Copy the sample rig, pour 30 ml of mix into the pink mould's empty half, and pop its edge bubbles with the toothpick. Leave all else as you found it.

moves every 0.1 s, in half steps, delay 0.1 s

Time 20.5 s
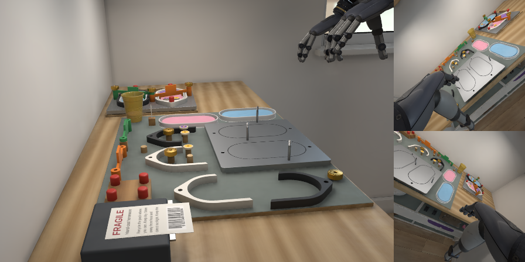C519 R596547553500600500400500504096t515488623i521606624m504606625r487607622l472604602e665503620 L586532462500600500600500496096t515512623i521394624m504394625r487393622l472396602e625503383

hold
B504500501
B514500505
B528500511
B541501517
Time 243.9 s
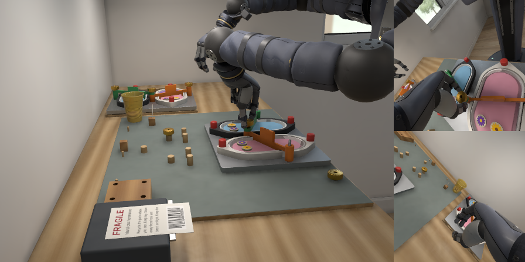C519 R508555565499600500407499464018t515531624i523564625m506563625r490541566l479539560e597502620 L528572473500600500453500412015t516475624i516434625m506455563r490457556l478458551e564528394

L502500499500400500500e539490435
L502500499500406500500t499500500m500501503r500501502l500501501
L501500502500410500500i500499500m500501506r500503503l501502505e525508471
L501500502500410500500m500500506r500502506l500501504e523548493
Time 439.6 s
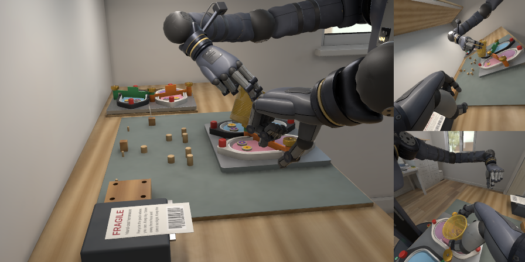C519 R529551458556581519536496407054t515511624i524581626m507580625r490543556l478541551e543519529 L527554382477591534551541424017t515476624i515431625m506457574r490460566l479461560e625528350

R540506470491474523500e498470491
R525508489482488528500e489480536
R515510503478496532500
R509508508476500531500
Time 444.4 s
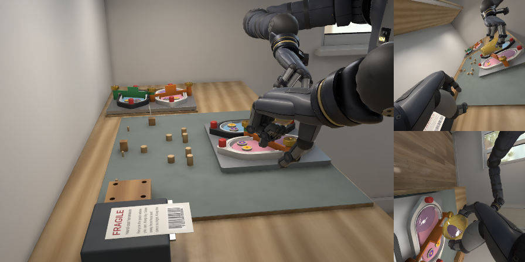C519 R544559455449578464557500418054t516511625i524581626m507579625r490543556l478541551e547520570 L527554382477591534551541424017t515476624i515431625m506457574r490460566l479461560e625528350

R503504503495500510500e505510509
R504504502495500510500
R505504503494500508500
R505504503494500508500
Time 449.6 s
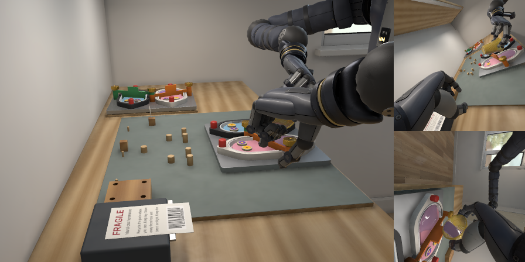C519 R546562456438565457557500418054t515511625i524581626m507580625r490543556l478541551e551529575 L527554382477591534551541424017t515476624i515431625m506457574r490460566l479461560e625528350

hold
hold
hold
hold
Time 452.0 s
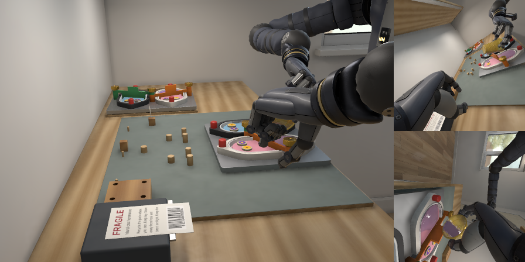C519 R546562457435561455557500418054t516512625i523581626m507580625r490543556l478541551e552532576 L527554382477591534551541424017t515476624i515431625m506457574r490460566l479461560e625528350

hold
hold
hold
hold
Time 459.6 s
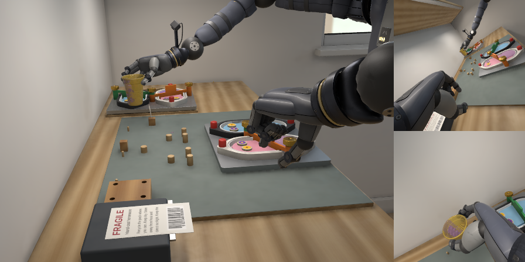C519 R449558531458547422411498546054t515512625i523581626m506580625r490543556l478541551e553497584 L527554382477591534551541424017t515476624i515431625m506457574r490460566l479461560e625528350

R497544503
R500524500
R502506499
hold
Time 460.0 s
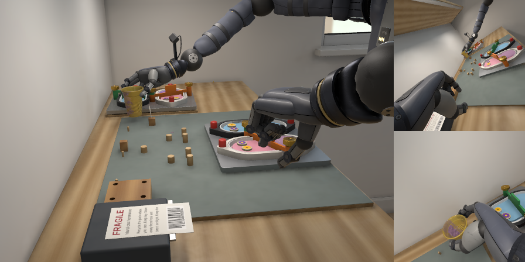C519 R447567533457548423413499548054t515512625i523581626m506580625r490543556l478541551e552503583 L527554382477591534551541424017t515476624i515431625m506457574r490460566l479461560e625528350

hold
hold
hold
hold
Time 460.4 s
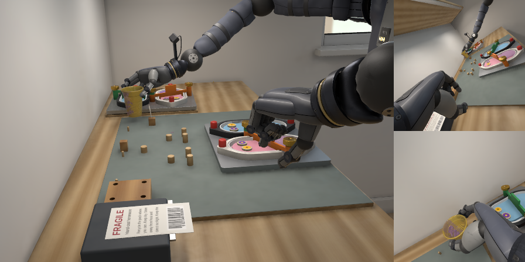C519 R447567533457548424413499548054t515512625i523581626m506580625r490543556l478541551e552503583 L527554382477591534551541424017t515476624i515431625m506457574r490460566l479461560e625528350

hold
hold
R500510500497500503500
R500520500494500505500e506544513 Le500500500
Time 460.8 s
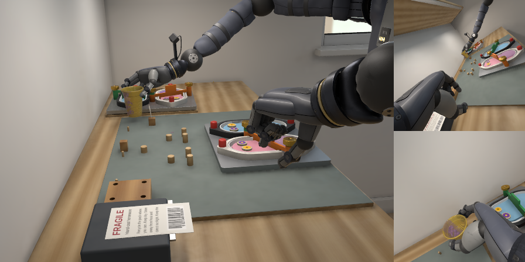C519 R447567532457548424413499548054t515512625i523581626m506580625r490543556l478541551e552503583 L527554382477591534551541424017t515476624i515431625m506457574r490460566l479461560e625528350

R501522502e509542513
R501516502e508528509
Re504514505
R500502500
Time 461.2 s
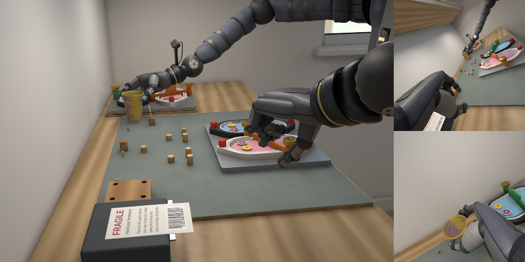C519 R447571532456545422413498548054t515512625i523581626m506580625r490543556l478541551e553511585 L527554382477591534551541424017t515476624i515431625m506457574r490460566l479461560e625528350

hold
hold
Rt501509499i500496499m500495499
Rt500504500i500498500m500498500
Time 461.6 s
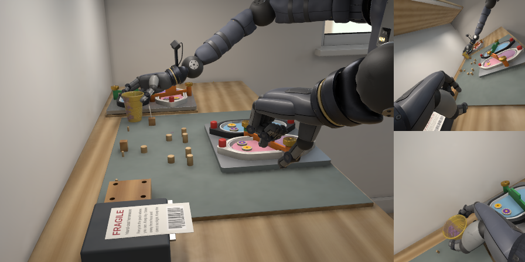C519 R447571532456545422413498549054t515512625i523581626m506580625r490543556l478541551e553512585 L527554382477591534551541424017t515476624i515431625m506457574r490460566l479461560e625528350

Rt500499500i500501500m500501500
Rt500498500i500502500m500502500
Rt500497500i500503500m500503500
R501496502t500497500i500504500m500504500
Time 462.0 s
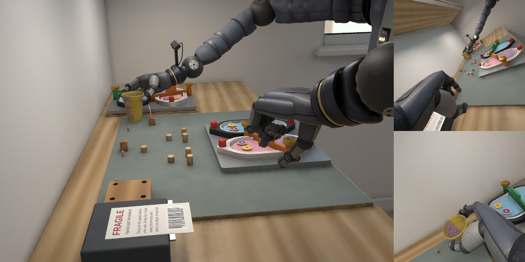C519 R447571532456545422413498549058t516510625i523583626m506581625r490543556l478541551e553512585 L527554382477591534551541424017t515476624i515431625m506457574r490460566l479461560e625528350

R506486510t500491500i500510500m500511500r500498504l500500502
R511476519t500491500i500509500m500511500l500499503
R515468524r500498507l501498506
R515462527l500499504
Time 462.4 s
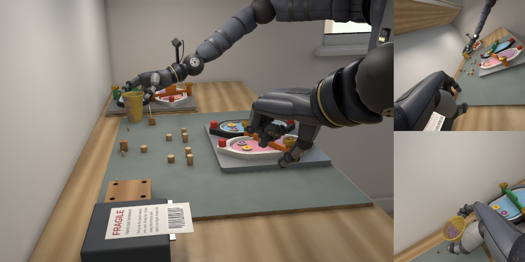C519 R449568534456545422413498549075t515502625i523592626m506591625r490541559l478541552e554509587 L527554382477591534551541424017t515476624i515431625m506457574r490460566l479461560e625528350

R515450529r500500504
R517442532r500500502l500500502
R516450528r500500502
R511464519
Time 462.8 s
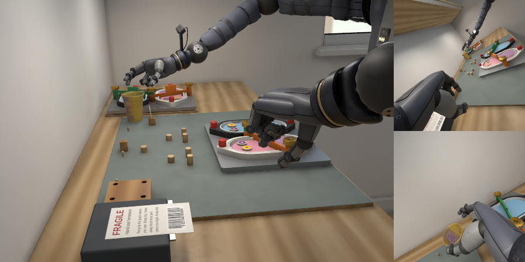C519 R452558541456545422413498549080t515499625i523594626m506594625r490541564l478540557e559502594 L527554382477591534551541424017t515476624i515431625m506457574r490460566l479461560e625528350

Rr500500501l500500501
R501496502l500500501
hold
hold
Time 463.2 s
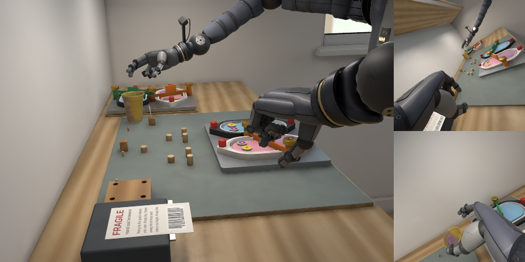C519 R454554543456545422413498549080t515499625i523594626m506594625r490541565l478540559e562498596 L527554382477591534551541424017t515476624i515431625m506457574r490460566l479461560e625528350

hold
Rl501499501
R506498500506494500500
R518494500515484503500
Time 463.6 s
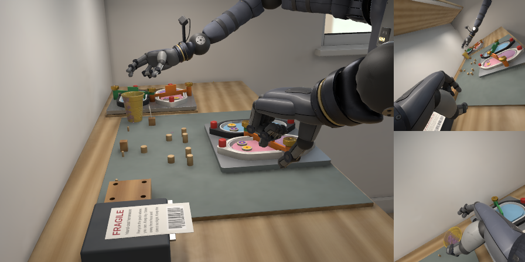C519 R454553543456545422413498548080t515499625i523594626m506594625r490541566l478539559e562498596 L527554382477591534551541424017t515476624i515431625m506457574r490460566l479461560e625528350

R533490498527472503500
R545486500539460506500
R552484502546454508500
R554484504548454506500
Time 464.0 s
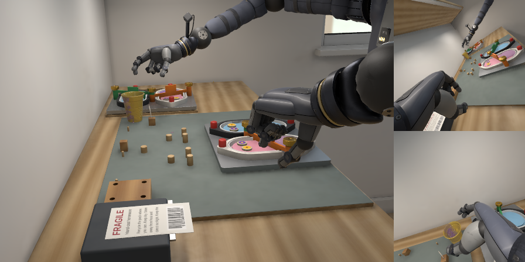C519 R460552543470559425405488529080t515499625i523594626m506594625r490541566l479539560e567502602 L527554382477591534551541424017t515476624i515431625m506457574r490460566l479461560e625528350

R555484500548452506500
R557484496548452506500
R556484494548452506500
R557484496548452506500
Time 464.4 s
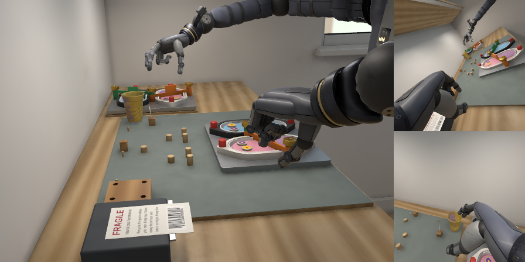C519 R473550544490582444403480489080t515499625i523594626m506594625r490541566l479539560e573504607 L527554382477591534551541424017t515476624i515431625m506457574r490460566l479461560e625528350

R557486496548452506500
R557488496548452506500e502470499
R556488494545454506500
R553488494541458504500
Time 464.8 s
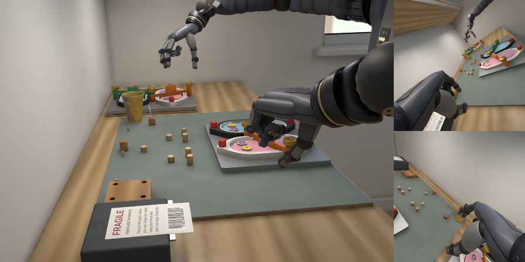C519 R486548544500597475415487449080t515499625i523594626m506594625r490541566l479539560e575500608 L527554382477591534551541424017t515476624i515431625m506457574r490460566l479461560e625528350

R540492497532468504500
R523496499520480501500
R510498499508490501500
hold
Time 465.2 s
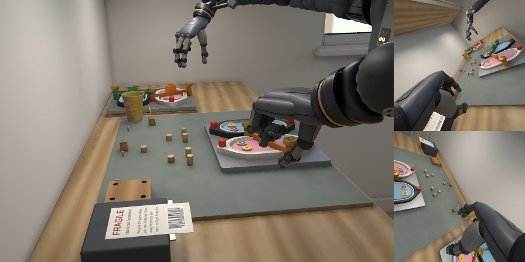C519 R494546544500600499430499429080t515499625i523594626m506594625r490541566l479539560e575496608 L527554382477591534551541424017t515476624i515431625m506457574r490460566l479461560e625528350

hold
hold
hold
hold
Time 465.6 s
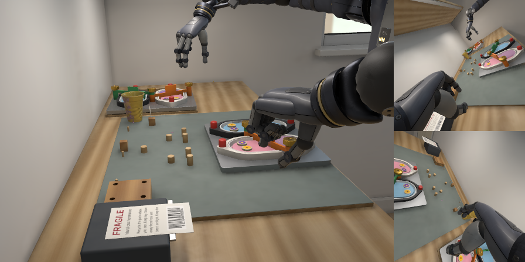C519 R495546544500600500431500428080t515499625i523594626m506594625r490541566l479539560e575496608 L527554382477591534551541424017t515476624i515431625m506457574r490460566l479461560e625528350

hold
hold
hold
hold
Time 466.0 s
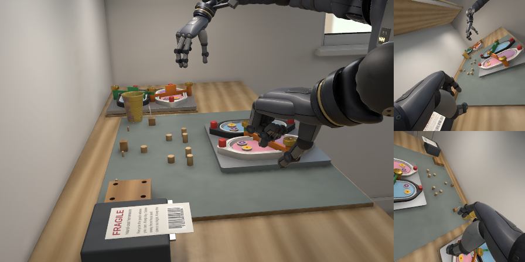C519 R495546544500600500431500428080t515499625i523594626m506594625r490541566l479539560e575496608 L527554382477591534551541424017t515476624i515431625m506457574r490460566l479461560e625528350

hold
hold
hold
hold
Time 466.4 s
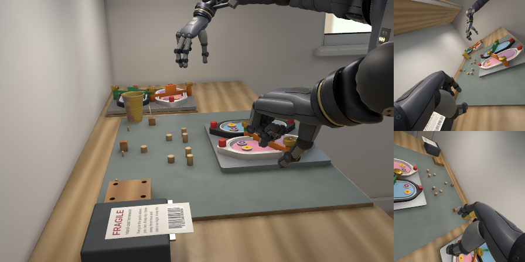C519 R495546544500600500431500428080t515499625i523594626m506594625r490541566l479539560e575496608 L527554382477591534551541424017t515476624i515431625m506457574r490460566l479461560e625528350

hold
hold
hold
hold
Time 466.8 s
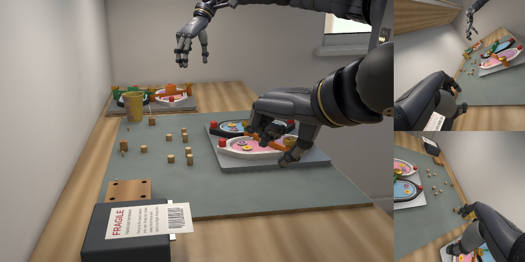C519 R495546544500600500431500428080t515499625i523594626m506594625r490541566l479539560e575496608 L527554382477591534551541424017t515476624i515431625m506457574r490460566l479461560e625528350

done
